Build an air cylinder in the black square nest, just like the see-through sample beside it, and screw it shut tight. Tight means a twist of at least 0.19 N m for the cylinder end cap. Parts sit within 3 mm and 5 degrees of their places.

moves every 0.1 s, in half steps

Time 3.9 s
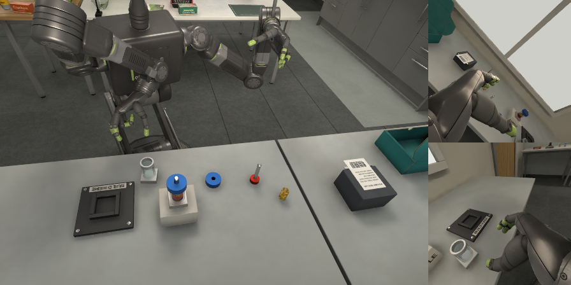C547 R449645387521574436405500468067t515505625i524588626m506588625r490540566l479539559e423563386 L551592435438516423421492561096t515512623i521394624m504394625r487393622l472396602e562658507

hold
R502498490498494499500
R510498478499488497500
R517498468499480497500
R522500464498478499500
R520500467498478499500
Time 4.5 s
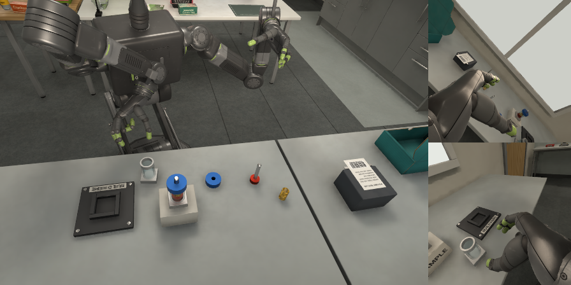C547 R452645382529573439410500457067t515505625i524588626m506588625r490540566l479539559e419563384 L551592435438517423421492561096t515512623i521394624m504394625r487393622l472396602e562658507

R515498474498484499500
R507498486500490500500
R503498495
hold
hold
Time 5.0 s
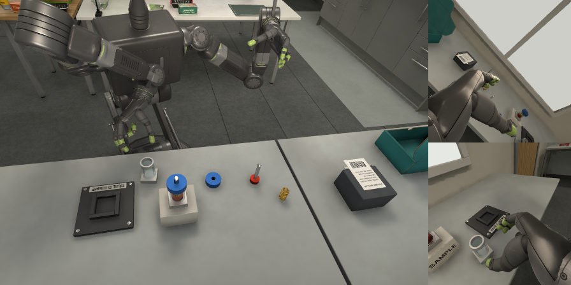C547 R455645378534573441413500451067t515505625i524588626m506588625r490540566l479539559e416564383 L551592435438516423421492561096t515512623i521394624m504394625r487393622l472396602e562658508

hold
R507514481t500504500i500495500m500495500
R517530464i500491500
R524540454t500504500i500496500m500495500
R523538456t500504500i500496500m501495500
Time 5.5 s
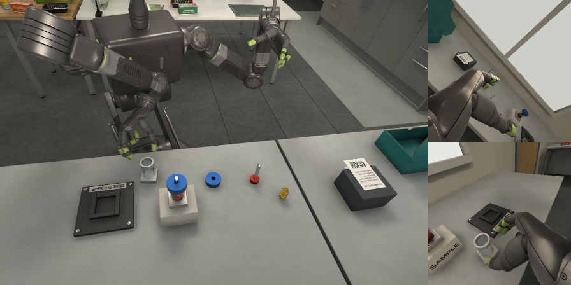C547 R459650372533573441413500451058t515509625i524581626m506583625r490540566l479539559e418568380 L551592435438517423421492561096t515512623i521394624m504394625r487393622l472396602e562658508

R518530462t500504500i500498500
R514522471t500504500m500497500
R509516480t500501500i500499500e500528482
R506508487t500507499i500496499m500496499r500500499l500500499e494530480
R501504494t500501500i500499500m500499500r500500501l500500501e495520487
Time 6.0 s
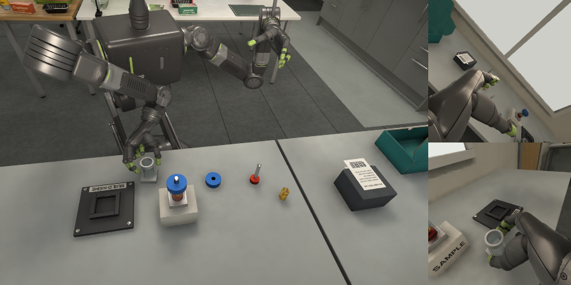C547 R462656365533574441413500451050t515514624i523579625m506579625r490540566l479539559e419575376 L551592435438516423421492561096t515512623i521394624m504394625r487393622l472396602e562658508

Rt500505500i500497500m500497500r500500499l500500499
Rt500499500i500502500m500502500r500500501l500500501
Rt500499500i500501500m500501500
hold
Rt500505500i500495500m500495500
Rt500505500i500495500m500495500
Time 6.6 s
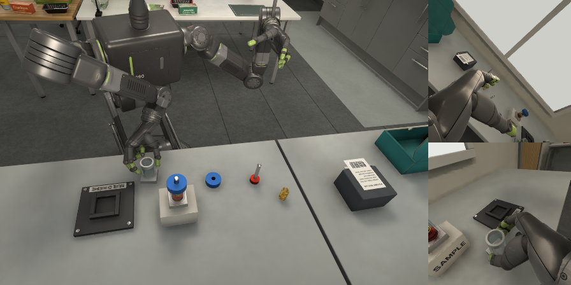C547 R463656365534573441413500451044t515517624i524576625m506576625r490540567l479539560e419575375 L551592435438516423421492561096t515512623i521394624m504394625r487393622l472396602e562658508

Rt500505500i500495500m500495500
Rt500504500i500495500m500495500
Rt500499500i500495500m500495500
Ri500495500m500495500
Rt500503500i500499500m500499500r500500499l500500499
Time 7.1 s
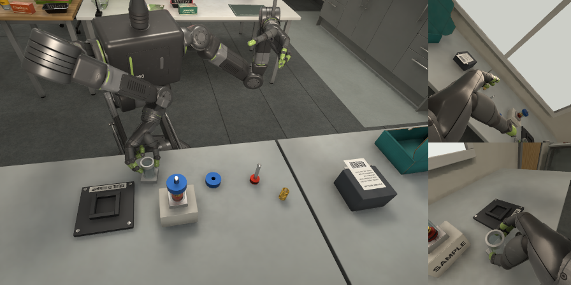C547 R463656365533573441413500451037t515518624i524570626m506570625r490540567l479539560e419575376 L551592435438516423421492561096t515512623i521394624m504394625r487393622l472396602e562658507

Rt500510498i500499499m500500499r500500498l500500498
Rt501515498i500498499m500498499r500500497l501500497
Ri499496499r500500497
R497494501i499494499m500494498r500500497l501501497
R496488503499500497500t501510498i499493499m500493498r500500497
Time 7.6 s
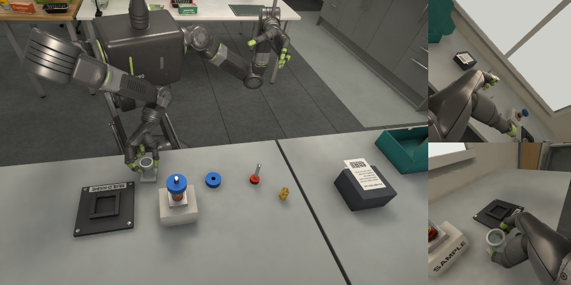C547 R463656365534573441413500451034t515522624i523571625m506572625r490540563l479540556e419575376 L551592435438516423421492561096t515512623i521394624m504394625r487393622l472396602e562658508

R496476503r500500497l501501498
R497462501r500500497l500500498
R497452501
R497450501i500495499r500501497l500500498
R497460501
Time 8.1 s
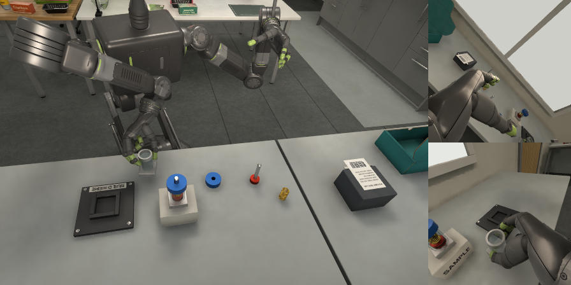C547 R462647365534573441413501451034t515522624i524570625m506571625r490540559l479540553e414570377 L551592435438516423421492561096t515512623i521394624m504394625r487393622l472396602e562658507

R497478501
Rt502512498i499495499r500501498l500501499
hold
hold
R480494482500498500500r499501499l500501499
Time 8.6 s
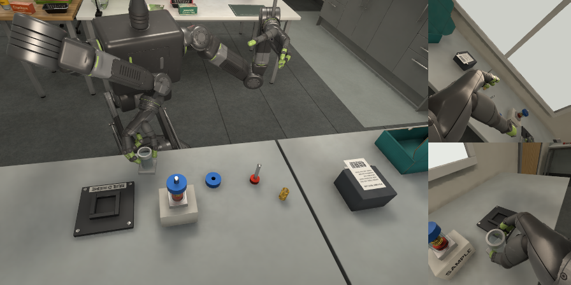C547 R463645365534573441413501451034t515522624i524570625m507571625r490541557l478541552e413569378 L551592435438516423421492561096t515512623i521394624m504394625r487393622l472396602e562658507

R460492459
R439490438500496500500e409496490
R429492426500494500500e394500494
R424492422500494500500e381512494
R424496422500494500500e371544487
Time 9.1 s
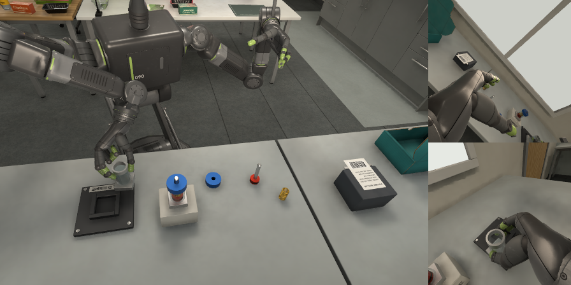C547 R447644348537573443415501447034t515522624i524570625m507571625r490542556l478542551e391569376 L551592435438516423421492561096t515512623i521394624m504394625r487393622l472396602e562658507

R435502432500492500500e376564485
R447510444500490500500e392574489
R463518460500488500500e421568494
R474524475500488500500e442558497
R487516490500492500500e468538498
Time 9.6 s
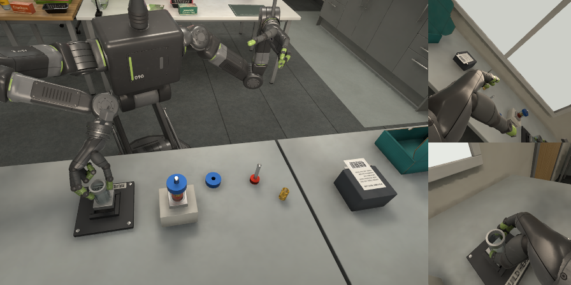C547 R437648337542574447421501439034t515522624i524570625m507571625r490542556l478542551e366585373 L551592435438517423421492561096t515512623i521394624m504394625r487393622l472396602e562658507

Re485514499
hold
hold
hold
hold
R497502501
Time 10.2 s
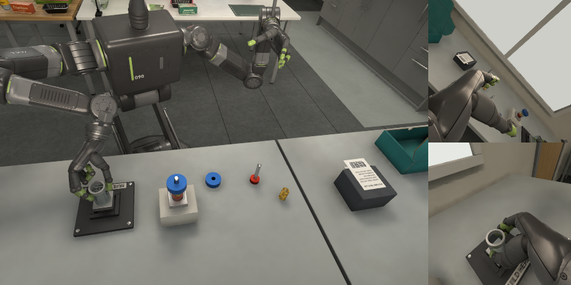C547 R437648337542574447421501439034t515522624i524570625m507571625r490542556l478542551e365587373 L551592435438517423421492561096t515512623i521394624m504394625r487393622l472396602e562658507

R499504502499500502500e501516494
R499508502e499518493
R499510502e499522493
R497510501500500500500e500516496
R497512501e502510496
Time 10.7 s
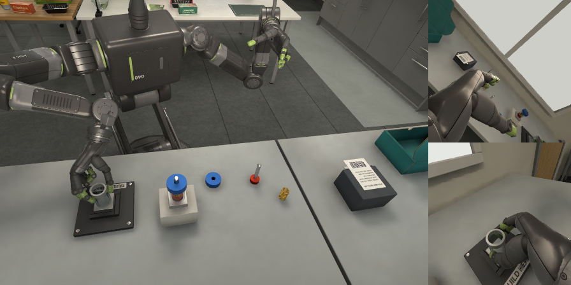C547 R437651337541574447421500438034t515522624i524570625m507571625r490542556l478542551e365591372 L551592435438517423421492561096t515512623i521394624m504394625r487393622l472396602e562658507

R497510501
R499510502
R499506502
R499502502
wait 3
R499502502t501509498i500496499m500496499r500501500
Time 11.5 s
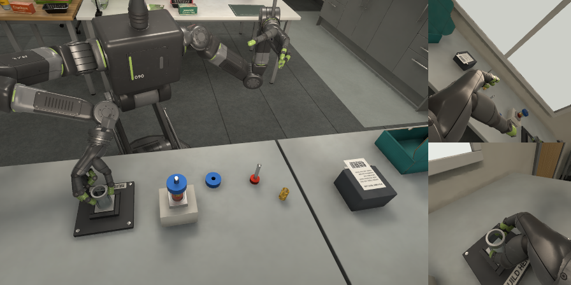C547 R437653337541574447421500438034t516522624i524570625m507571625r490542556l478542551e366592371 L551592435438517423421492561096t515512623i521394624m504394625r487393622l472396602e561658507

Rt500503500i500499500m500499500
R497502501t500499500i500501500m500501500r500499500
Rt500498500m500501500r500499500
R497500501t500498500i500502500m500502500
R496492503t500498500i500502500m500503500
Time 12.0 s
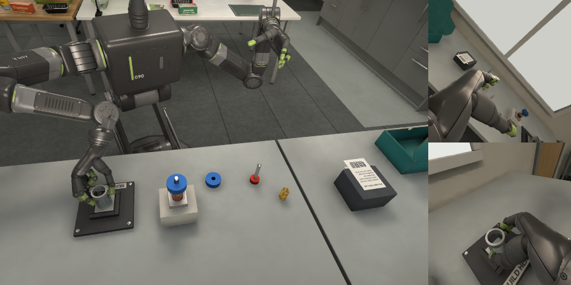C547 R437654337541574447421500438038t516519624i524572625m507572625r490542556l478542551e366592371 L551592435438517423421492561096t515512623i521394624m504394625r487393622l472396602e561658507

R490478511498496504500t500495500i500506500m500506500r500500501l500499501
R485462517497492507500t499492500i500509500m500509500r500498503
R486444520496486509500r500499506l501498505
R497426516494480508500r500499504l501499503
R523416507494472508500r500500503l501499506
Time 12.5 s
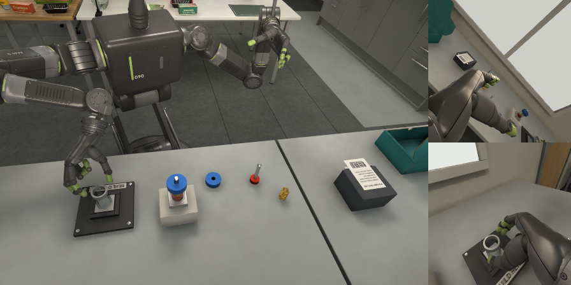C547 R435646340541575448426495433054t515512625i524581626m507582625r490540560l478540554e359589375 L551592435438517423421492561096t515512623i521394624m504394625r487393622l472396602e561658507

R552416498495468506500r500500502e499462515
R579426493494466504500r500500502l500499504e524458505
R594436494496466500500r500500502l500500502e541462497
R600450494498468499500r500500502e551470491
R605456493499470497500r500500502e557474487
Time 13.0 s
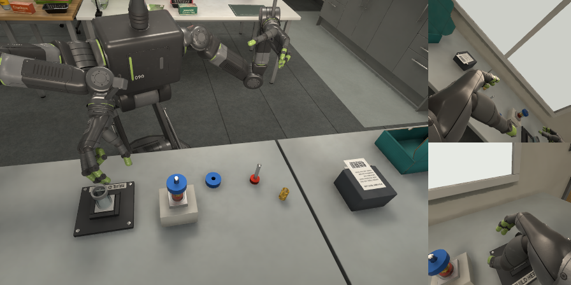C547 R454626339553575459449489415056t515511625i524582626m507582625r490540564l478539559e365580376 L551591435439517423421492561096t515512623i521394624m504394625r487393622l472396602e562658507

R606468495499470497500r500500502e562480485
R608474496500470496500e562486485
R608480496500470496500e562492485
R610488497501470494500e567498485
R612494498501468494500
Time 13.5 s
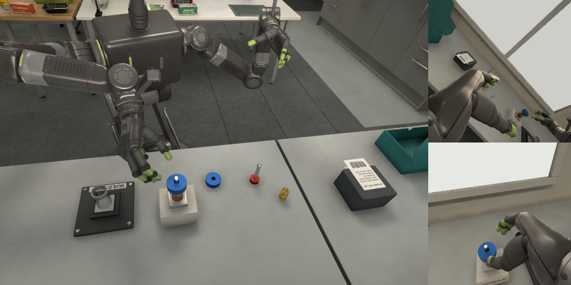C547 R483621338563573474472490404056t515511625i524582625m507582625r490540566l478539560e381577373 L551592435439517423421492561096t515512623i521394624m504394625r487393622l472396602e562658507

R611502500501468494500
R609512499503468493500
R609520499503468493500
R606530500504468491500e569530486
R604538501504468491500
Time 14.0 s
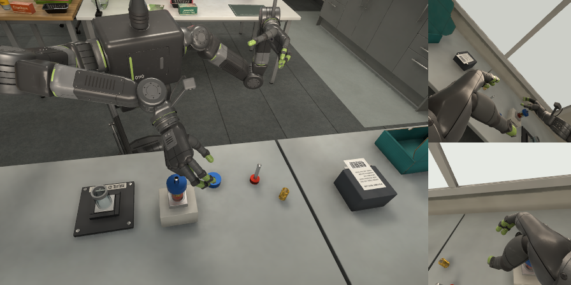C547 R508623339570571493497493400056t515511625i524582625m507582625r490540566l478539560e399582369 L551592435439517423421492561096t515512623i521394624m504394625r487393622l472396602e562658508

R600550503504468491500
R596558503506470492500
R590564505506472492500
R590568505506474492500
R590568507505478494500
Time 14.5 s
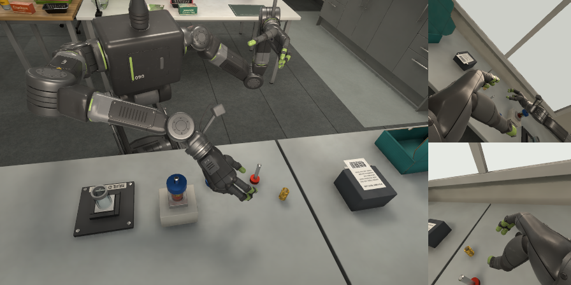C547 R536638341573566517525498403056t515511625i524582625m507582625r490540566l478539560e417594367 L551592435439517423421492561096t515512623i521394624m504394625r487393622l472396602e562658508

R587564508504482495500
R576552507504486495500e583542526
R559540506504490497500
R532520502
R511510501
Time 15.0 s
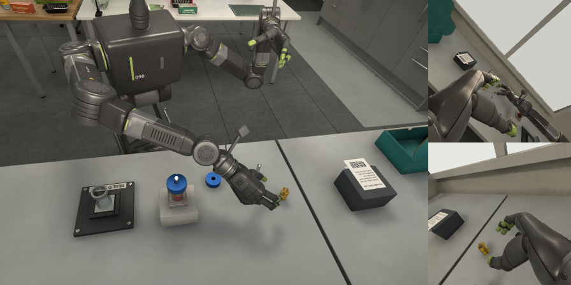C547 R553650343572563528536500407056t515511625i524582626m507582625r490540566l478539560e435604372 L552592435439517423421492561096t515512623i521394624m504394625r487393622l472396602e562658508

hold
hold
hold
hold
hold
R495498502
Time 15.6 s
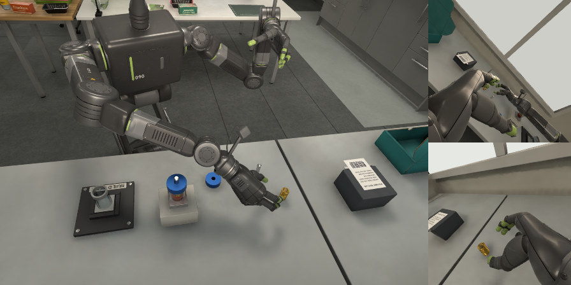C547 R554650343572563528536500407056t515511625i524582625m507582625r490540566l478539560e435604373 L551592435438516423421492561096t515512623i521394624m504394625r487393622l472396602e562658508

hold
hold
hold
R516514508t500503500i500497500m500497500
R535530515501500498500t500508500i500492500m500492500
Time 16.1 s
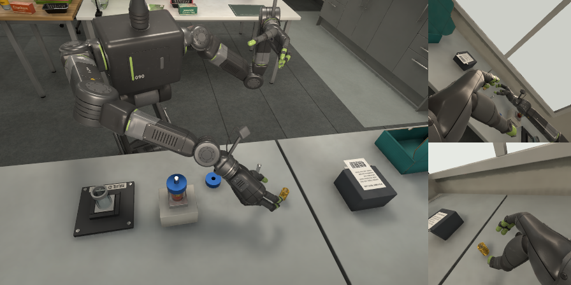C547 R554650343572563528536500407056t515511625i524582626m507582625r490540566l478539560e436605373 L551592435438516423421492561096t515512623i521394624m504394625r487393622l472396602e562658507

R549540523t500512500i500489500m500488500
R548534521t500504500i500499500m499499500e550556530
R539530516t501508499i499497499m499497499r500501498l501500498e544558530
R530526512t500502500i500497500m500497500r500501500l501500500e536554526
R519514507t500501500i500497500m500498500r500500501e525536521
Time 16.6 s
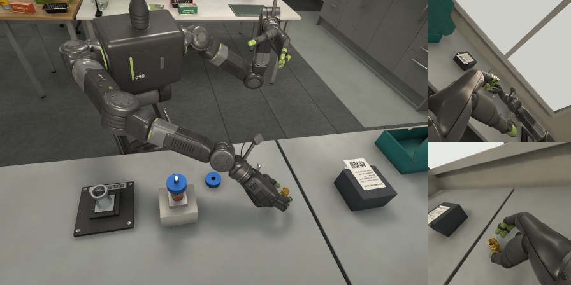C547 R566660348573563528536500407035t515523624i524573625m506573625r490541565l479539559e447617380 L551592435439517423421492561096t515512623i521394624m504394625r487393622l472396602e562658508

R510508507t500504500i500496500m500497500r500500499l500500499e517524515
R503500504t500501500i500499500m500499500r500499500l500500501
Rt500505499i500498499m500497499r500500499l500500499
Rt500499500i500501500m500499500r500500501l500500501
R497498501i500501500
hold
